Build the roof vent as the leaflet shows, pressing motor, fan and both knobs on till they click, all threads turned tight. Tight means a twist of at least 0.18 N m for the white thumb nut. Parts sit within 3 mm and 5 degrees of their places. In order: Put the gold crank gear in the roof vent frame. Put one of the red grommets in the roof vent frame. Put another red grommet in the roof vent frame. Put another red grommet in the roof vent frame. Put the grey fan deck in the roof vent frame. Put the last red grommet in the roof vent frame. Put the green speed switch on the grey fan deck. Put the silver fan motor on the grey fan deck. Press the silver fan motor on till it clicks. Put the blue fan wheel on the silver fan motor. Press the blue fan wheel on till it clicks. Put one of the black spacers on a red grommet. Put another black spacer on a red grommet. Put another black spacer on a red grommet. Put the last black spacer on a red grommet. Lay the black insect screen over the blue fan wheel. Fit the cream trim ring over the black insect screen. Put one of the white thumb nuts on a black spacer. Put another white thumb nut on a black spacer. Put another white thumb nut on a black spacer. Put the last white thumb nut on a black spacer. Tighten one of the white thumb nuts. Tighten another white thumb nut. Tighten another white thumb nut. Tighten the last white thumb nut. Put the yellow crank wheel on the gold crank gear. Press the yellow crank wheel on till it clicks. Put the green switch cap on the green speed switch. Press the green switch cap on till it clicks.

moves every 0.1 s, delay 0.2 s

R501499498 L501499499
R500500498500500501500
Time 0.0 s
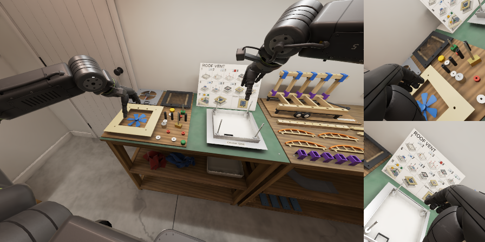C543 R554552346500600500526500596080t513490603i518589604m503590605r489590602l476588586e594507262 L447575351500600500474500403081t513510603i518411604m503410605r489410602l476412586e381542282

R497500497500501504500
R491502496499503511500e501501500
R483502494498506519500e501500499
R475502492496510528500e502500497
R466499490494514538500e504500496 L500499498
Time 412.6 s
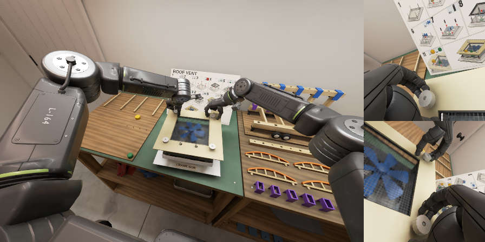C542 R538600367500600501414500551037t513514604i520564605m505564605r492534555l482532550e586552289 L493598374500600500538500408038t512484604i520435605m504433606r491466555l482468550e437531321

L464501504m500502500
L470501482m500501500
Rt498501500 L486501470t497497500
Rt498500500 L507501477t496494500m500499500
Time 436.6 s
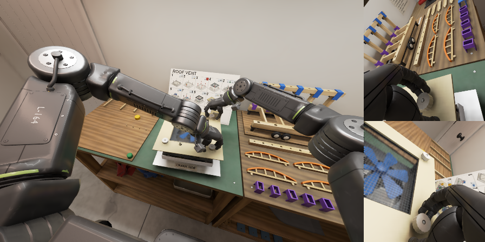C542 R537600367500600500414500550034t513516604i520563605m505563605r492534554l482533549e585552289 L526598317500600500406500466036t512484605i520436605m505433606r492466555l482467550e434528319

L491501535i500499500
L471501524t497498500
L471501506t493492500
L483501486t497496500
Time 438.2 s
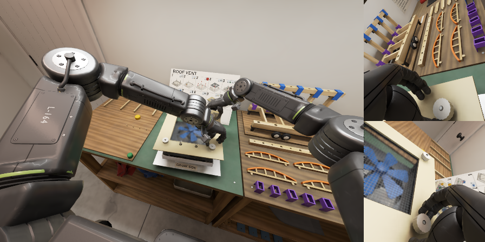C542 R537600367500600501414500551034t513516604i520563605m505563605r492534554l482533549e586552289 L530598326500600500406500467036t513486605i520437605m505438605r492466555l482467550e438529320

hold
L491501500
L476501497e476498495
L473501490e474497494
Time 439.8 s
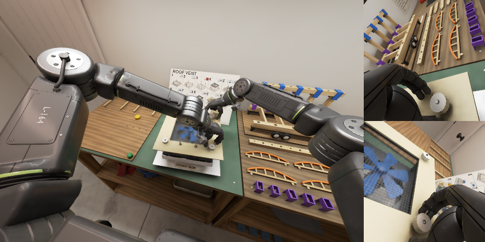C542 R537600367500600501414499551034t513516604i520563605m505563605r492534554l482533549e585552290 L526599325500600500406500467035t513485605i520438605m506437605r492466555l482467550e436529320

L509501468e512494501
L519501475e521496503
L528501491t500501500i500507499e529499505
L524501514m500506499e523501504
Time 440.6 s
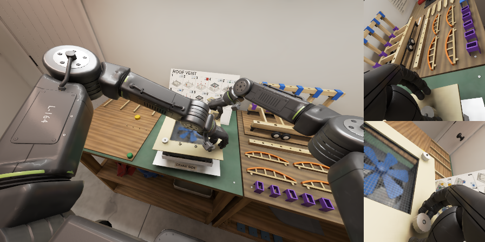C542 R537600368500600501414499551034t513517604i520564605m505563605r492534554l482533549e585552290 L530599323500600500406499467039t517490605i520438605m505438605r492466555l482467550e438528320

L483501486
L498501474t500499500
L509501469
L518501476i501506500e521496503
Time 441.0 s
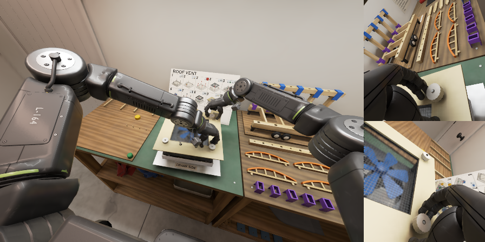C542 R537600367500600500414500551034t513516604i520563605m505563605r492534554l482533549e586552289 L524599323500600500406500466035t512483604i519435605m505438605r492466555l482467550e432529319

L528501491i501507500e530496504
L524501514i500502500
L512501534
L491501535
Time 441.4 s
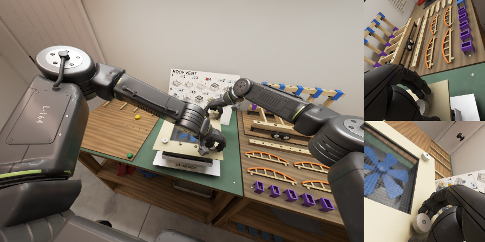C542 R537600368500600501414500551034t513516604i520563605m505563605r492534554l482533549e585552290 L529599317500600500406500467034t513484605i520438605m505437605r492466555l482467550e437528320

L472501524i500499500
L471501505t494493499
L483501486
L498501474t500499500e501495498
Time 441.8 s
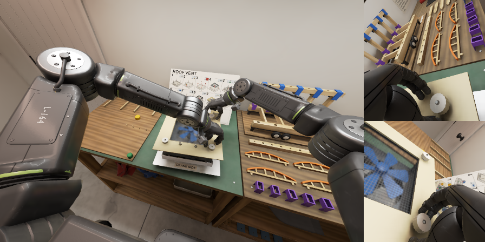C542 R537600367500600501414499551034t513516604i520563605m505563605r492534554l482533549e585552289 L525599325500600500406500467035t513485605i520438605m505438605r492466555l482467550e433529319

L509501468
L518501476i501505500
L528501491i500507500
L524501514i500502500
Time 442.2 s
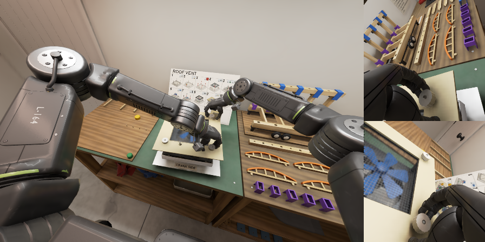C542 R537600367500600500414499550034t513516604i520563605m505563605r492534554l482533549e585552289 L525599318500600500406500466037t513484604i520434605m505433606r492466555l482467550e433528319

L512501534
L491501535i500499500
L472501524e470501495
L469501512t493493499
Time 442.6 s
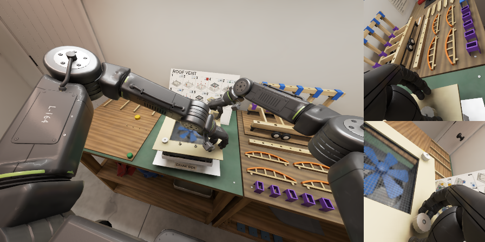C542 R537600368500600501414499551034t513517604i520564605m505563605r492534554l482533549e585552290 L530599323500600500406499467040t518490605i520438605m505438605r492466555l482467550e438529321

L477501503t497497500
Lt499499500
Lt501500500
hold
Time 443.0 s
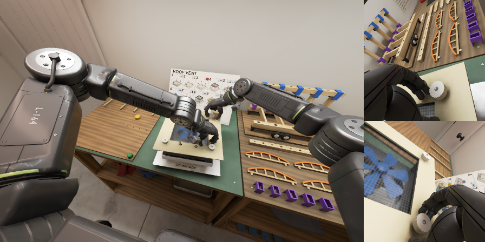C542 R537600367500600501414499551034t513516604i520563605m505563605r492534554l482533549e586552290 L523599325500600500406500467034t512484605i520438605m505438605r492466555l482467550e431529319

hold
L504501491
L507501480
L511501471
L514501468
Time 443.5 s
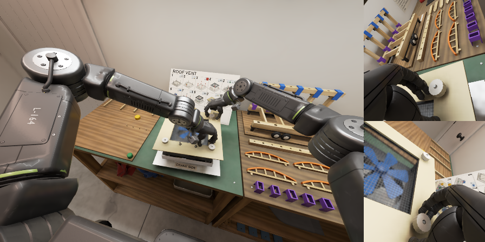C542 R537600367500600501414499551034t513516604i520563605m505563605r492534554l482533549e586552289 L523599324500600500406500467034t513484604i520437606m505438605r492466555l482467550e431529319

L522500481i501508499
L528501499e529498504
L520501523i500501500m500505499e518500503
L505501537e501501501
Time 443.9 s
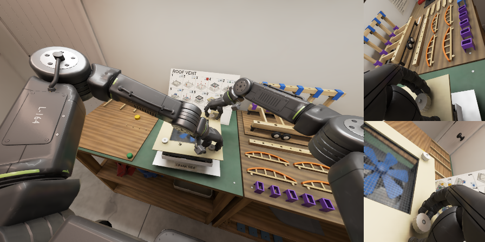C542 R537600367500600500414500550034t513516604i520563605m505563605r492534554l482533549e585552289 L526599317500600500406500466036t513484604i520437605m505433606r492466555l482467550e435529319

L483501531e479503498
L469500518t495496500m500499500e467501494
L475501497t495494499
L489501480t499498500
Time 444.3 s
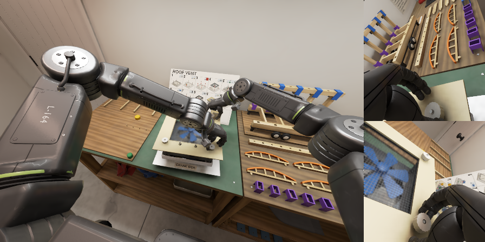C542 R537600368500600501414499551034t513517604i520564605m505563605r492534554l482533549e585552290 L529599324500600500406500467039t516489605i520438605m505438605r492466555l482467550e437529320

L503500471
L512501469
L522501482i501507499
L528501500i500506499m501505499
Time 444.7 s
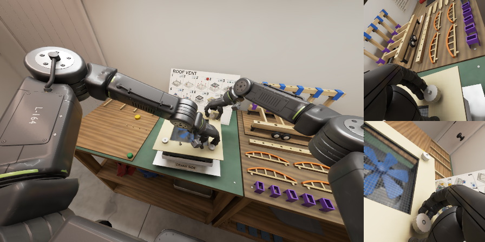C542 R537600367500600500414500550034t513516604i520563605m505563605r492534554l482533549e585552289 L524599320500600500406500466037t512484604i520432606m505435605r492466555l482467550e433528319

L520501523i500501500m501506499e518500503
L504501537m500502500e501501501
L482501531e480501497
L469501518i500499500m500499500e468501494
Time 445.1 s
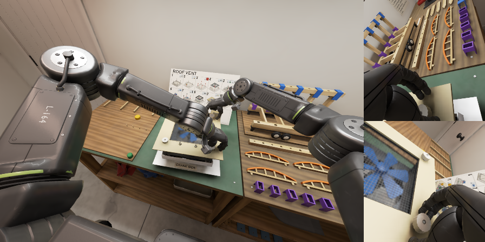C542 R537600368500600501414499551034t513517604i520563605m505563605r492534554l482533549e585552290 L531599319500600500406500467033t512484605i520439605m505437605r492466555l482467550e439528320

L475501497t496494499
L490500480t499498500
L504500471
L513501469t501501500
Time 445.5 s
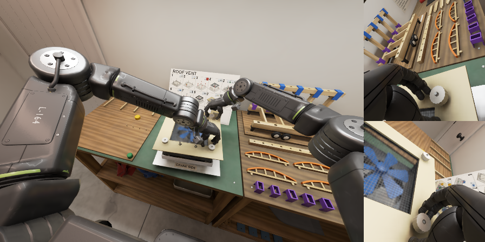C542 R537600367500600501414500551034t513516604i520563605m505563605r492534554l482533549e586552289 L524599324500600500406500467034t512483604i520437605m505437605r492466555l482467550e432528319

L522501482i501507500
L527501497i500506500
L516501512i500502500m500504500
L499501518499497500500i500499500m500501500e497500500
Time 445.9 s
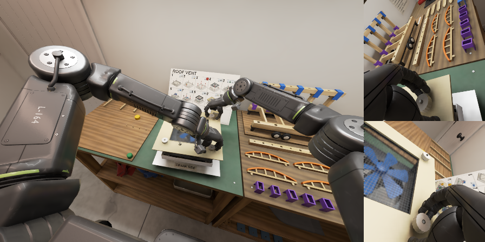C542 R537600367500600500414499551034t513516604i520563605m505563605r492534554l482533549e585552290 L527599316500600500406500467035t513484604i520437605m505436605r492466555l482467550e437528320

L489501514499483500500i500499500e494497498
L490501509500466500500
L496501504500452500500
L501500503501446500500
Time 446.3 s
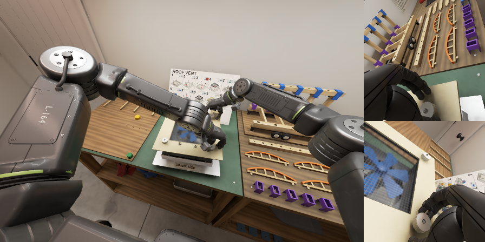C542 R537600367500600500414499551034t513516604i520563605m505563605r492534554l482533549e585552289 L528599321500600499409499459034t513484604i520438606m505438605r492466555l482467550e437528320

L502500502501443500500e543490499
L502500501501445500500e551476491
L501500501501459500500
Le527481491
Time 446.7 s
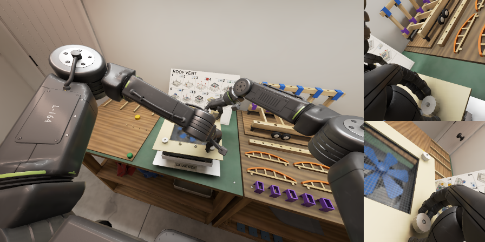C542 R537600367500600500414499551034t513516604i520563605m505563605r492534554l482533549e585552290 L527599321500600499445499417034t513484604i520438606m505438605r492466555l482467550e448526320

hold
hold
L500500501500499500500
hold
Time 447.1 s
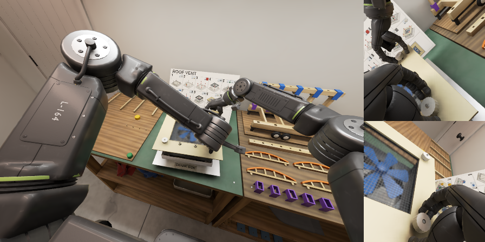C542 R537600367500600501414499551034t513517604i520564605m505563605r492534554l482533549e585552290 L527599321500600499469499405034t513484604i520438606m505438605r492466555l482467550e454522318

hold
Li500501500
L500501501t500495500i500506500m500505500e501497498
Le502494497
L499501501i500506500m500505500
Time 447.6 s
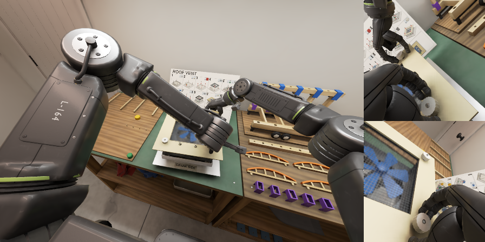C542 R537600367500600501414499551034t513517604i520564605m505563605r492534554l482533549e585552290 L527599321500600500470500405034t513484604i520438606m505438605r492466555l482467550e455521318

L499501501500501500500t500496500i500506500m500505500
L500501501500502500500t499501500i500506500m500505500
Li500506500m500505500
L500501501500502500500i500501499m500505500
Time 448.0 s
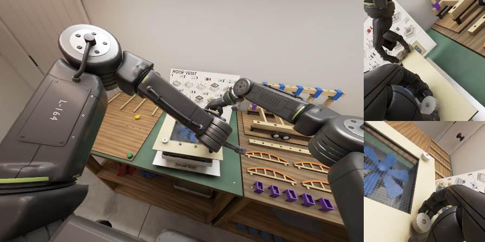C542 R537600368500600501414499551034t513517604i520564605m505563605r492534554l482533549e585552290 L527599321500600500470500405022t513480605i520445606m505444605r492466555l482467550e455520317

L500501501500505500500t500493499i499505498m500502499
L500501501500518500500t502481495i498510496m499507496r500500498l500500499
L501501501500533500500t503471490i497516495m499512494l500500498e472504503
L501500501499545500500t502477493i498513496m499510496r500500497
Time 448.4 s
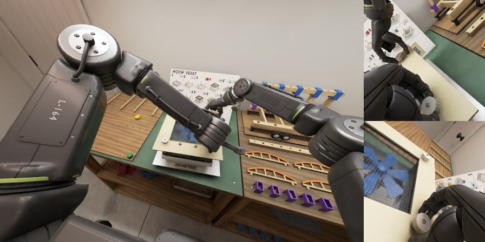C542 R537600367500600501414499551034t513517604i520564605m505563605r492534554l482533549e585552290 L527599321500600500464500407019t513479604i520447605m505447605r492466555l482467549e454520317

L501500501500551500500t501480494m500508497l500500498e463503500
L501500500500554500500i498514495r500500498l500500498
L501501500500552499500t499479492i498515494r500500498
L501500500500538499500t500476491i498517494m500509496r500500498l500499498e486495496
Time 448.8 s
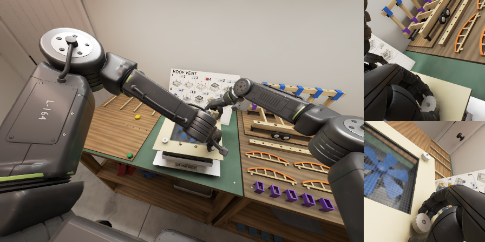C542 R537600367500600500414500551034t513516604i520563605m505562605r492534554l482533549e586552289 L528599321499600500424499436017t514477604i520447606m505449604r492466552l482467547e444521317

Lt500474489i497518493m500510495r500500498
L501500500500509499500t499473488i497519492m500511494r500500498l500499498
Lm500510495r500500498
Lr500499498l500499498
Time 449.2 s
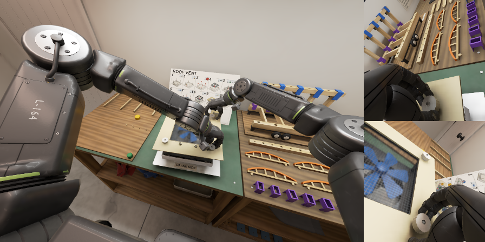C542 R537600367500600500414500551034t514516604i520563605m505562605r492534554l482533549e585552289 L528599321500600500407500463016t515477604i520446606m505449604r492466550l482466545e440520316

hold
L500500499499503501500
L500500499499516501500
L501500499500529500500i495518493r499499499e490516506
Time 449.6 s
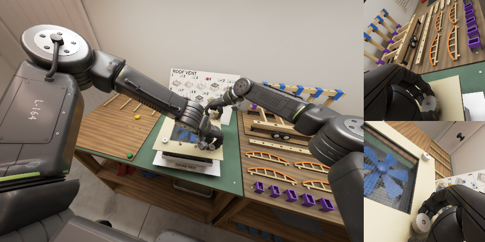C542 R537600367500600500414500551034t514516604i520563605m505562605r492534554l482533549e585552289 L528599321500600500406500465016t514477604i522447606m505449604r492465548l482465543e440520316

L501500499500529500500
L500500500500520499500
hold
Lt497474489i495519492r500499500
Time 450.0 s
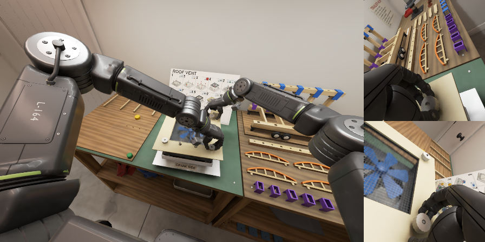C542 R537600367500600500414500551034t514516604i520563605m505562605r492534554l482533549e586552289 L528599321500600500401500490015t515476604i522447606m504449604r491465547l482465543e437524318

L501500499
hold
L501500499500503501500t496473489i494519492m500511495
L500500499500514501500t497472488i494520492
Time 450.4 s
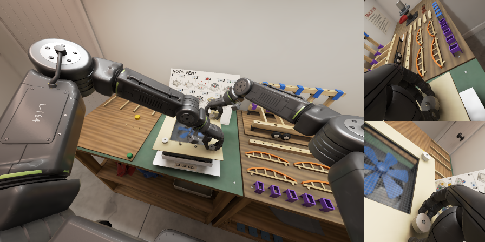C542 R537600367500600500414500551034t514516604i520563605m505562605r492534554l482533549e585552289 L528599321501600500400501493015t515476604i523448605m504449604r491464547l482465543e436525318

L500500499500526501500i495520491
L500500499499527500500t497471487m501512494
L500500499
hold
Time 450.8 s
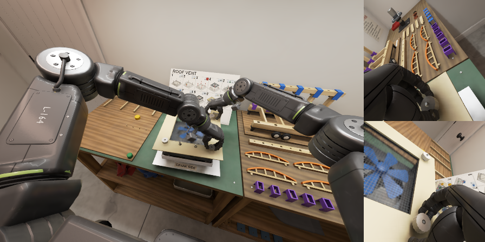C542 R537600367500600500414500551034t514516604i520563605m505562605r492534554l482533549e585552289 L527599321500600500400500507015t515476604i522447606m503449604r491464547l482465543e435529320

L500500499500504500500
hold
Lt496472487
L500500499500502500500
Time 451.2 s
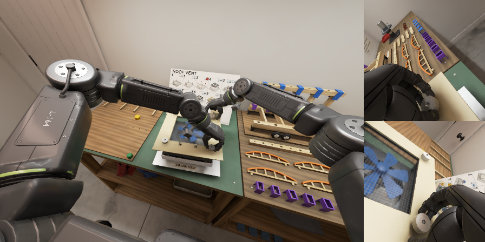C542 R537600367500600500414500551034t514516604i520563605m505562605r492534554l482533549e585552289 L527599320501600499402501519015t515476604i522448605m504449604r491464547l482465543e434535321

L500500499500514501500t496471487i494520491
L499500499500526501500
L499500498500527500500
hold
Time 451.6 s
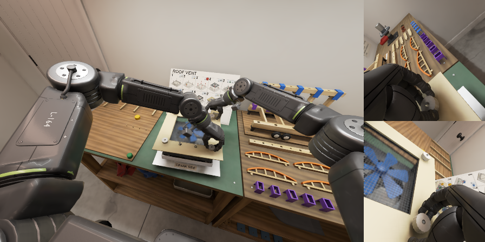C542 R537600367500600500414500551034t514516604i520563605m505562605r492534554l482533549e585552289 L527599320500600500404500529015t514476604i522448605m504449604r491464547l482465543e434538322

L499500498500510500500
hold
Lt495471487i494521491
hold
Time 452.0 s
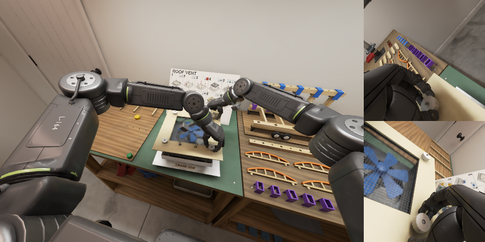C542 R537600367500600500414500550034t514516604i520563605m505562605r492534554l482533549e585552289 L527599320501600500410501543015t514476604i522448605m504449605r491464547l482465543e435542323

R500501501
hold
hold
R500501499
Ri500501500 L499500498i494522489
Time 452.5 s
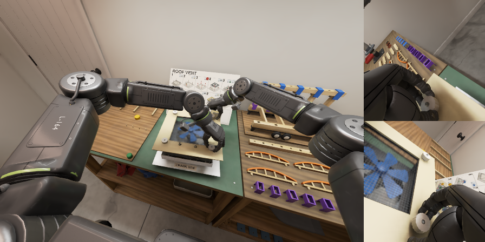C543 R537599367500600500414500550034t515516604i520563605m505562605r492534554l482533549e585552289 L527599320501600500410501544015t514476604i522448606m504449604r491464547l482465543e435542322

hold
R499499498
hold
R499499499
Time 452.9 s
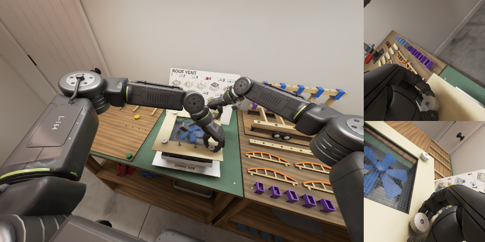C543 R537599366500600500414500551035t514516604i520564605m505563605r492534554l482533549e585552288 L527599319500600500410501544015t513476604i522448605m504449604r491464547l482465543e435542322

hold
Rm500501500 L499500499500499500500t496481494i496514495m501508497
Rt500498500i500501500m500502500l500500501 L499500499500496500500t500497499i499502499m500501499
Rt500497500i500502500m500503500r500500501 L500500500500492500500t501501500i500499500m500499500
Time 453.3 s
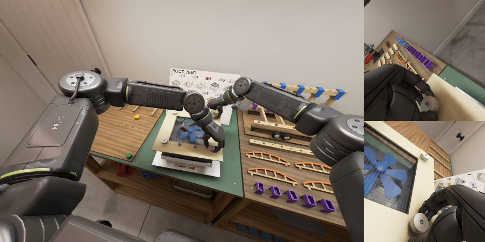C543 R537599366500600500414500551035t513516604i520564605m505563605r492534554l482533549e585552288 L527599319500600500410500544015t513476604i521448605m504449604r491464547l482465543e435542321

Rt500496500i500502500 L500500500500489500500t500501500i500499500m500499500
Ri500502500 L500500500500488500500t500502500i500499500m500498500
L500500500500489500500t500502500i500498500m500498500
R501501498 L500496500500490500500t499507500i499492499m500492500r500501502l500501502
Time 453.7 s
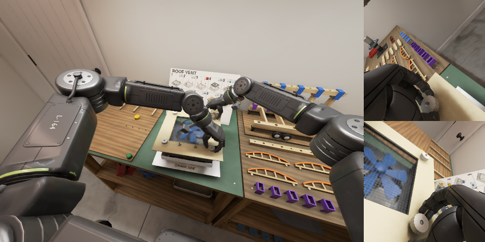C543 R537599366500600500414500551040t513513604i520566605m505566605r492534555l482533550e585552288 L527599319500600500406500534020t514478604i522445606m504447605r491464547l482465543e434540321

R501505498 L499486500500493500500t499506500i499491499m501490500r500502503
R502503497 L495476500500493500500t499504500i498494499m501493500r500502505l501502505e493483494
R501493495 L485471502500488500500i499498500m501497500r500500504l500501502
R499486488500502500500 L475474504500480500500i499501500r500500503l501502503
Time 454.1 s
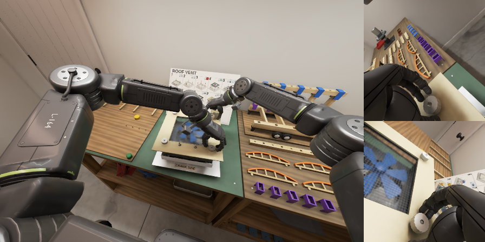C543 R537599366500600500414499551041t513512604i520566605m505566605r492534555l482533550e586552288 L527597319500600499404500526033t513484604i521437605m504439605r492465549l482466545e433538321

R495483470500506500500m501500500 L465484506500473500500l500501502
R490486450500511500500e537474474 L459493506500469500500r500500502l501501502
R486491432500514500500e542468466 L457500506500467500500
R484495423500516500500e538463463 L456503506500466501500r500500502l500500501
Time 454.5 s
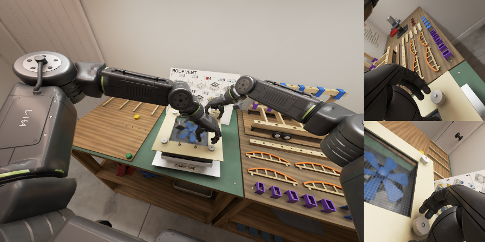C543 R536595360500600501416500555042t513512604i520566605m506567605r492534555l482533550e592547283 L518589321500600500400500501034t513484604i520437605m505437605r492466553l482468548e422528314

R483497418499517500500e531464464 L456504507500466501500m501500500
R483499419499516501500e523466468 L456504508500466501500e463504480
R484501424499515501500 L456504509500466500500
R487505436499513501500 L456505509500466500500l500500501
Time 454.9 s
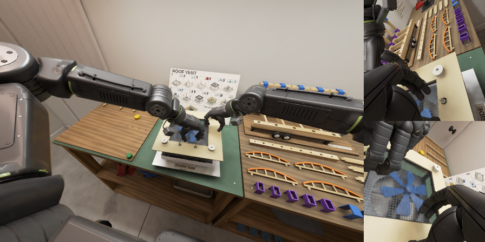C543 R531594337501600501427500569042t513512604i520566605m506567605r492534555l482533550e603536272 L504591324500600500406500466034t513484604i520437605m505437605r492466555l482468549e411525307

R491513456 L455505509500465500500e466521482
R495519474499505500500 L456506508500466501500e469523483
R498519488 L459507508500468501500
R499516495 L465511507500472501500
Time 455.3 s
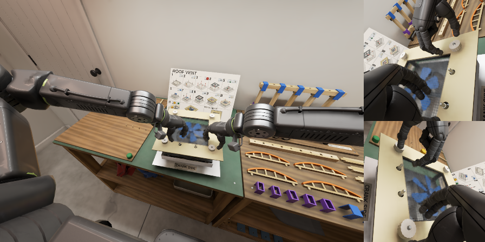C543 R528597321500600501436500577042t513512604i520566605m506567605r492534555l482533550e606533268 L490592327501600500425500434034t513484604i520437605m506438605r492466555l482468550e400531302

R500514498 L476517504500481501500
R500515498 L486520501500489501500
R501518499 L494516500
R501520499t502501501 L499509501500498501500
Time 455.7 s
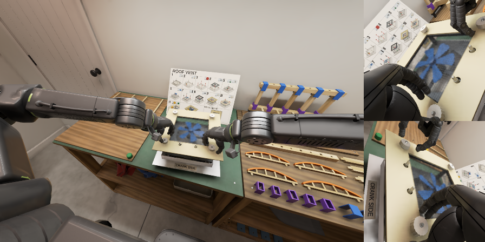C543 R528600320501600500436501577043t511512604i519568605m506567605r492534555l482533550e606534269 L481597329501600500443500418034t513484604i520437605m506438605r492466555l482468550e395536299

R502520499
Ri501498501 L501501501
R503519499501500502500t504502502
R501501501500500500500t505501503i502498501m499501500 L501500501
